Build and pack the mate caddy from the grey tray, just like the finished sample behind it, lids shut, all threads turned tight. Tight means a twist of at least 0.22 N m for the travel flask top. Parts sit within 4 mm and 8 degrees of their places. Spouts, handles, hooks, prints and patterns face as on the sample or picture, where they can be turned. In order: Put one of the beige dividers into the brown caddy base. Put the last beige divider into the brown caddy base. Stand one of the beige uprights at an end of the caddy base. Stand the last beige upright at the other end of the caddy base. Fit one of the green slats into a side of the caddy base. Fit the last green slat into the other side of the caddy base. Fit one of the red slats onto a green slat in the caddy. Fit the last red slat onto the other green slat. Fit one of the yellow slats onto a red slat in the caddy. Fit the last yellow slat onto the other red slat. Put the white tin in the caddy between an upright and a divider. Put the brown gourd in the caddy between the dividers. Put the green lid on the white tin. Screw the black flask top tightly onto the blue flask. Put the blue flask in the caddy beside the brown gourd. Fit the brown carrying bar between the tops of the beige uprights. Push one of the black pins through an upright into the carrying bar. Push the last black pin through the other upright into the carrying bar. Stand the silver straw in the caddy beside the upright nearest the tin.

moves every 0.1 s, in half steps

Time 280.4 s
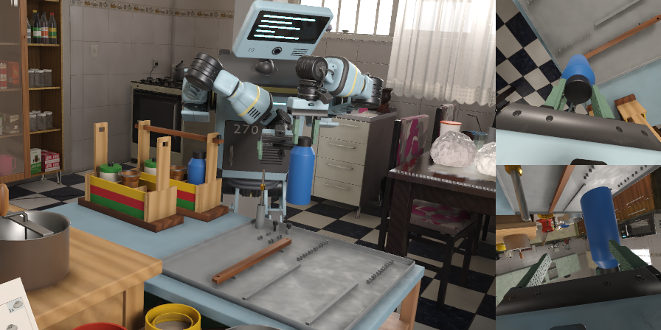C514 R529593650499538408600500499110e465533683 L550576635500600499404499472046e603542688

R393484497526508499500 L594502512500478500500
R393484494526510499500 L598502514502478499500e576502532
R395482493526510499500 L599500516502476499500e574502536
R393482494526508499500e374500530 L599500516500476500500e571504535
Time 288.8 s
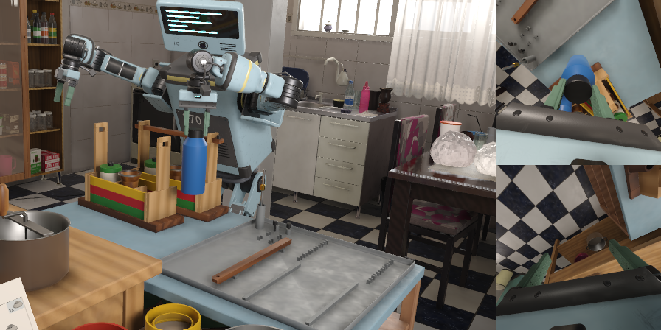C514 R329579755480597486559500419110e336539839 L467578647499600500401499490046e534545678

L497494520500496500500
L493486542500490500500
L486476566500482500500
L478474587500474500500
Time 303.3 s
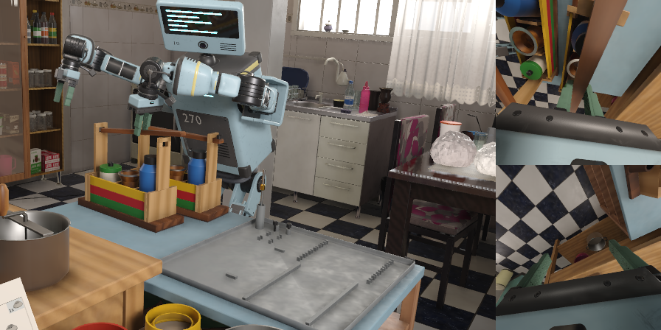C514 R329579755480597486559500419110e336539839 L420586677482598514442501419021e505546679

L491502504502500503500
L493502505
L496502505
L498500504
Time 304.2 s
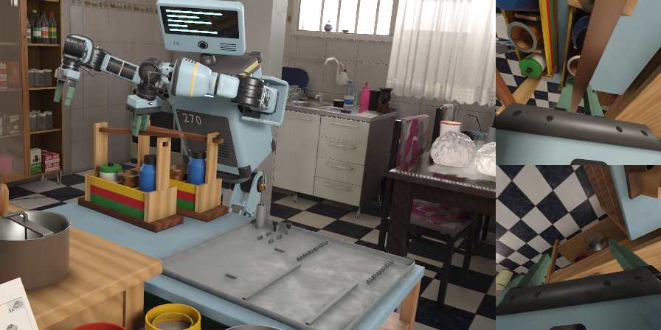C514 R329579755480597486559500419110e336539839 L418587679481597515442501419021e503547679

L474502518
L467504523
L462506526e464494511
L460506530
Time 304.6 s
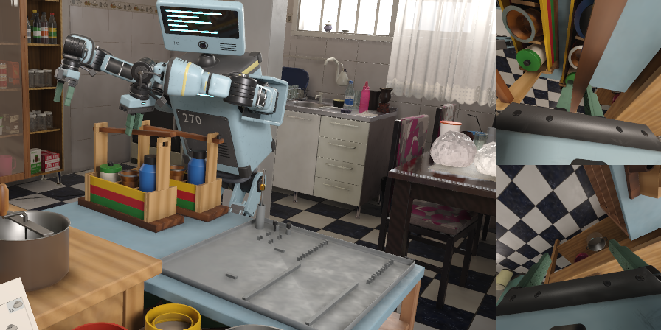C514 R329579755480597486559500419110e336539839 L411588684481597515442501419021e497546681

L459504529
L461504528
L469504522
L477504516
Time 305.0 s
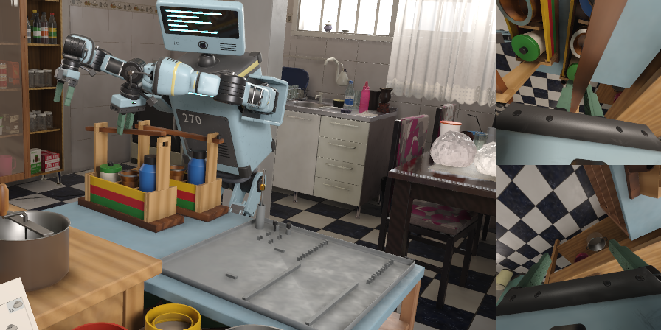C514 R329579755480597486559500419110e336539839 L402589690482597514442501419021e489547684

L485506510502500503500
L490508507506500508500
L497512502508500511500
L500512500509500513500
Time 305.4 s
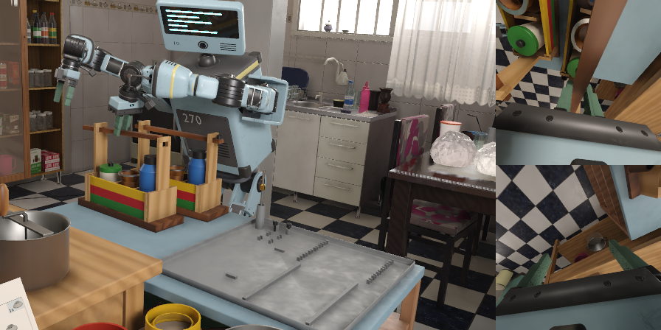C514 R329579755480597486559500419110e336539839 L400591691477596518442501419021e489549683

L502508499
hold
hold
hold
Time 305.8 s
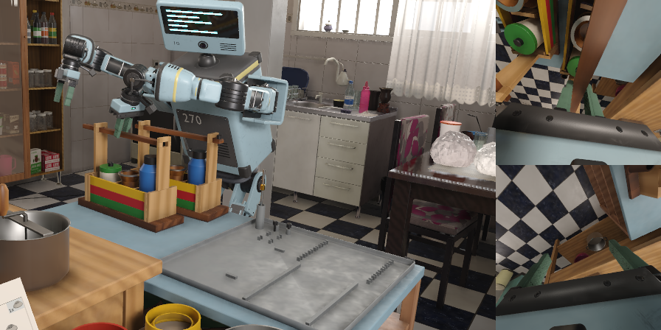C514 R329579755480597486559500419110e336539839 L400592691473594520442501419021e491551682

L503500498
L507500495
L510500493
L510500493e508494497
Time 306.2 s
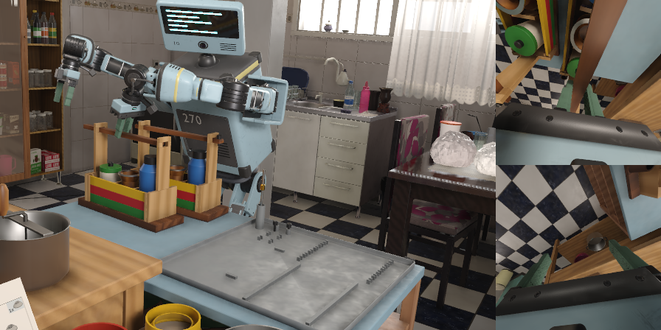C514 R329579755480597486559500419110e336539839 L401592690473594520442501419021e492551681

L507500495
L505498497
L503498498
L503500498
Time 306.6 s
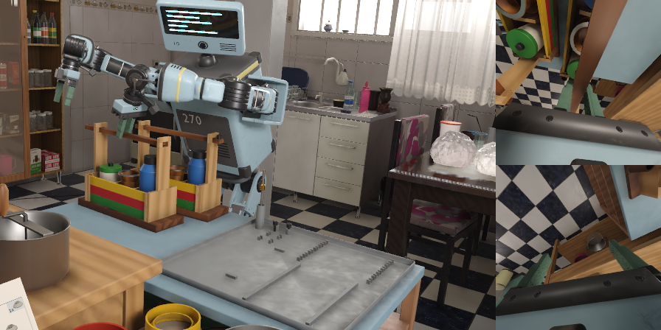C514 R329579755480597486559500419110e336539839 L403592689473594520441501419021e494551681

L502500499
hold
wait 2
L508500494
L518500487
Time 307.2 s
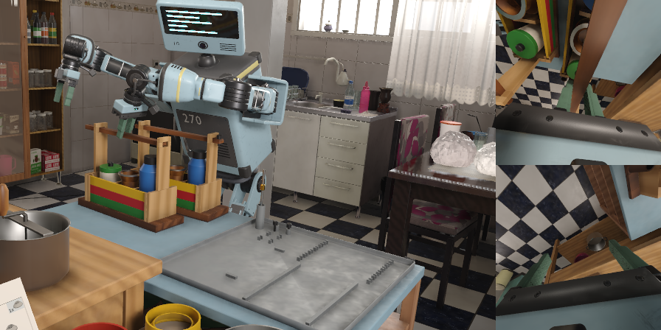C514 R329579755480597486559500419110e336539839 L403592689473594520442501419021e494551681

L526500482
L529500479
L523500481
L517500486
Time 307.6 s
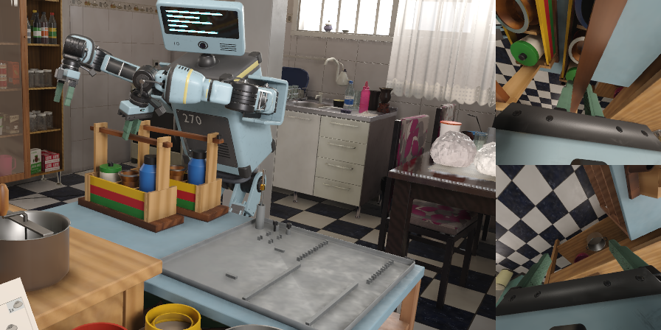C514 R329579755480597486559500419110e336539839 L409592685473594520442501419021e500552679

L510500493
hold
hold
hold
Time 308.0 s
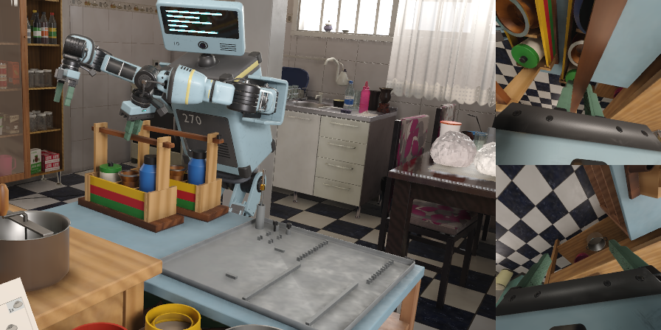C514 R329579755480597486559500419110e336539839 L410592684473594520441501419021e501552679

L500500500502500499519
hold
hold
hold
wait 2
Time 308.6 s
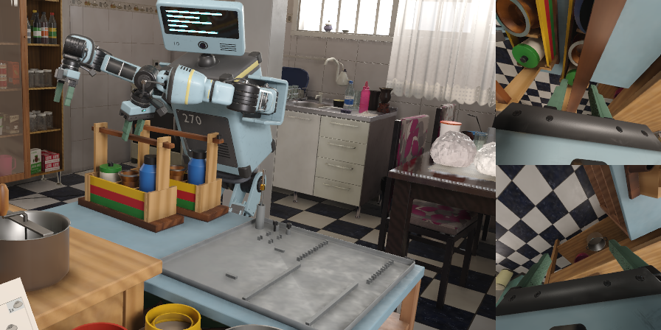C514 R329579755480597486559500419110e336539839 L410592684474594521441502419040e501552679

L505486497
L510470493
L514450488e507470503
L517438483499500498500
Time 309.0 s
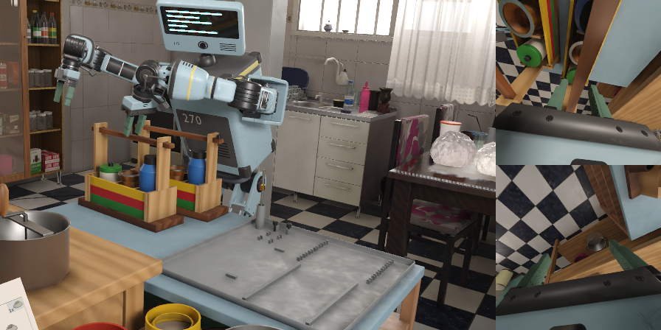C514 R329579755480597486559500419110e336539839 L412586682474594521442502419040e502549679

L526438472498502497500
L538446461498502497500
L556462448497502495500
L571480441497502495500e545486495
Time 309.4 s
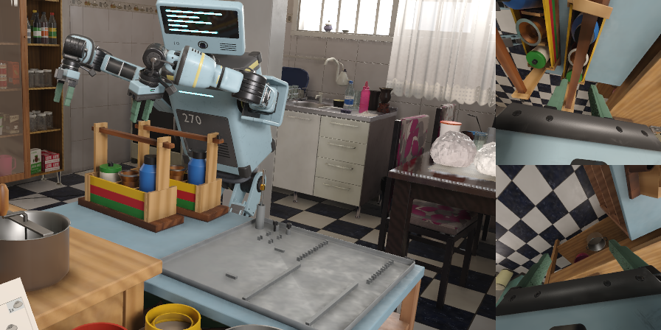C514 R329579755480597486559500419110e336539839 L421574674476595519441502420040e506543679

L581500441497502495500
L587512443495502493500
L589528450495502493500
L591530456495502496500
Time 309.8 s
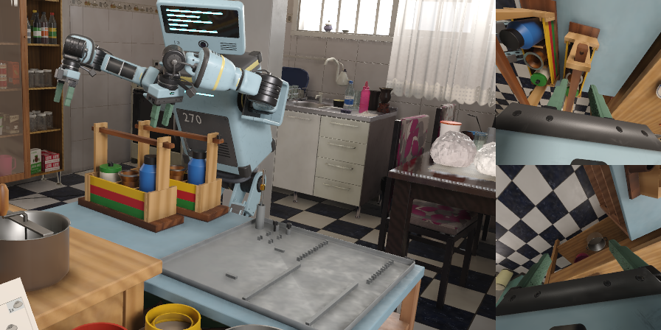C514 R329579755480597486559500419110e336539839 L439576662480597517439501420040e520545678

L593538462497502495500e575520499
L592542464495500493500e574514504
L591542470495500493500
L591540473495502496500
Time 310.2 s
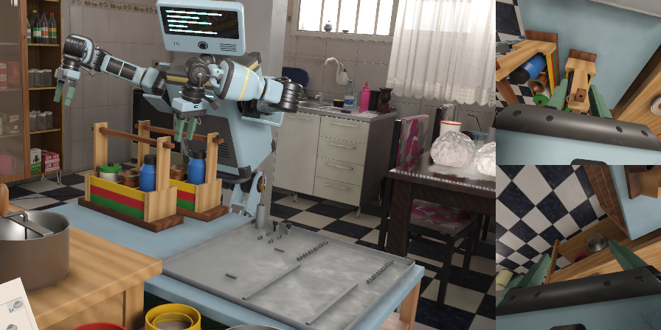C514 R329579755480597485559500419110e336539839 L459585654484598513439501421040e536549678

L592550477497502495500
L593550479497502495500
L592550482495502493500
L592548484495502493500e567518526
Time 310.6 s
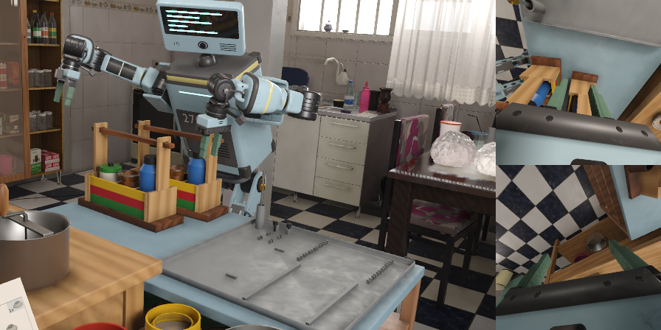C514 R329579755480597485559500419110e336539839 L477594650487598511438501422040e552555682

L592550489497502495500e564512528
L592552492497502495500
L591552494497502495500
L593552496495502493500
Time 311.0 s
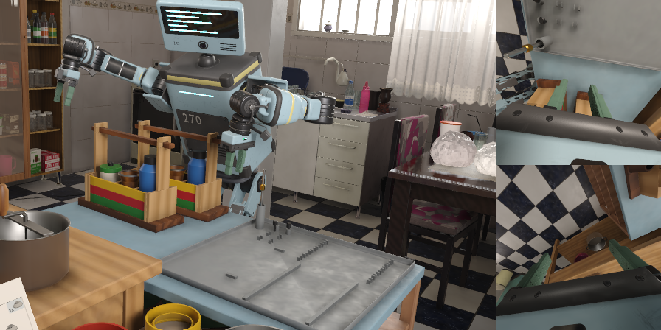C514 R329579755480597485559500419110e336539839 L500607647491599508437501423040e566559689

L592554502495502493500
L591554504497502495500
L591554507495502496500
L591554512494502495500
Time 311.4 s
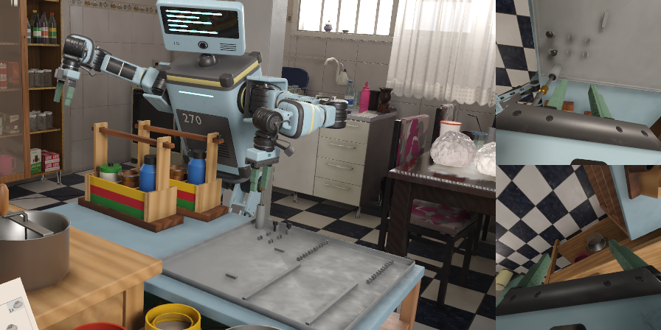C514 R329579755480597485559500419110e336539839 L520619648495600505435500424040e578562698

L590554517495502493500
L587556522497502495500
L577558526497502495500
L567558529495502496500
